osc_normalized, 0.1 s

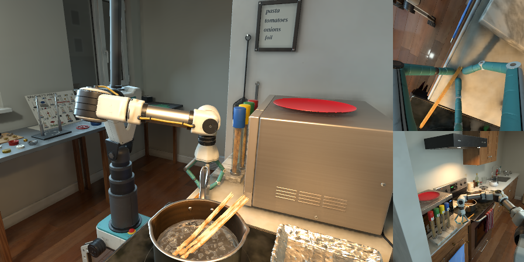R 638 -257 900, 0 0 -100, 100 -4 0, 19, tips 0 -15 167, 14 8 168, -14 8 168. Base. Camera 949 -994 1384, -41 86 -29, 90 44 2

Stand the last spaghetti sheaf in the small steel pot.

[0.000, 0.000, 0.000, 0.000, 0.000, 0.000, 0.88, 0.000, 0.017, 0.003, -0.012, -0.012, 0.000, 0.015, -0.009, 0.000, 0.000, 0.000, 0.000]
